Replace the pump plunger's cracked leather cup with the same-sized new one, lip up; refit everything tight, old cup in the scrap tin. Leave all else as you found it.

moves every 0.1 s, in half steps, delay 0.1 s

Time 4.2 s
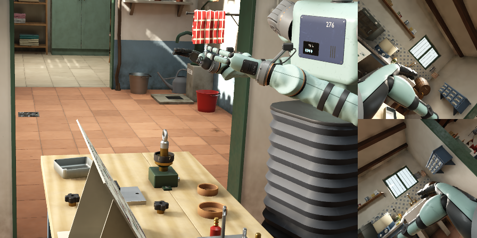C513 R510563784450492414418473550081t513490603i518589604m503590605e622568810 L531542640449482584584512553081t513510603i518411604m503411605e639574594

hold
hold
hold
hold
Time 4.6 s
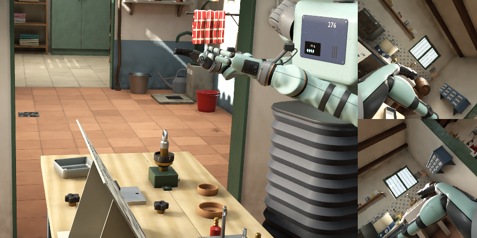C513 R509564785450492414418473550081t513490603i518589604m503590605e622568810 L531542640449483585584512553081t513510603i518411604m503411605e639574594

hold
hold
R501500498 L501502498
R500512500e498500508 L500514500e499520502
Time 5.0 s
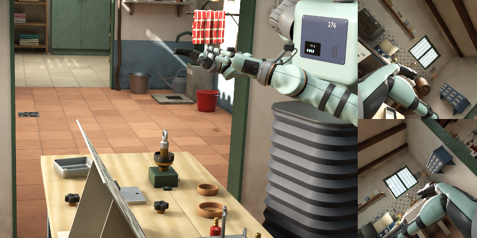C513 R509564784450492414418473550081t513490603i518589604m503590605e622568810 L531543640449483585584512553081t513510603i518411604m503411605e639574594

R500526500e497506514 L500528500e498540504
R500538500e496516512 L498540499e496554503
R501546498e495522506 L499546497e498556504
R499548497501500498500e494524503 L501550498501500498500e500556504
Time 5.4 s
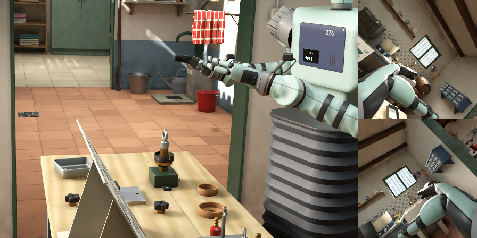C513 R509573785450492414418473550081t513490603i518589604m503590605e621571812 L531552640449483585584512553081t513510603i518411604m503411605e639585595

R501542498e494524503 L501544498e499552502
R503538499e496524503 L501538498e497552501
R502536501e495524502 L502536501e496554503
R500536500e495524502 L502536501e496554503
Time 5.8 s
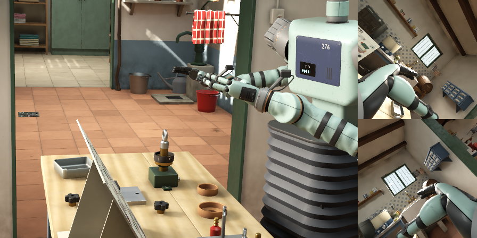C513 R509582784450493414417474550081t513490603i518589604m503590605e620576813 L531562640449483584584511553081t513510603i518411604m503411605e638596596

R500536500e496524500 L501536498e496554503
R503536499e494524499 L503538499e495556504
R503536499e494522499 L502536501e495558504
R503536499e493522501 L502536501e494558503
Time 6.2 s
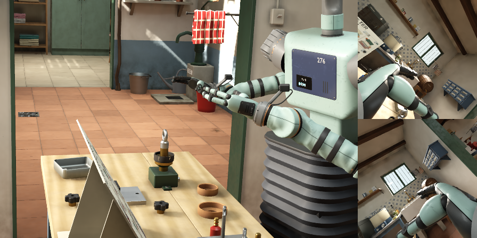C513 R509591784450493414417474550081t513490603i518589604m503590605e618581813 L531571640449483584584511553081t513510603i518411604m503411605e637609596

R502536501e493520501 L502534501e493558505
R502530501499500502500e493516501 L504528500e492560507
R504518500e495508502 L506516501499500502500e487556507
R504506500499500502500e495498504 Le490532506
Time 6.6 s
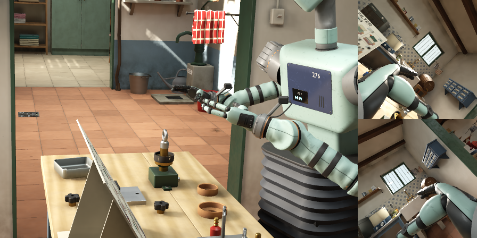C513 R509599784450493414418473550081t513490603i518589604m503590605e617584813 L531578640449483584584511553081t513510603i518411604m503411605e635622598

L504494502
R504496502
hold
L501502498
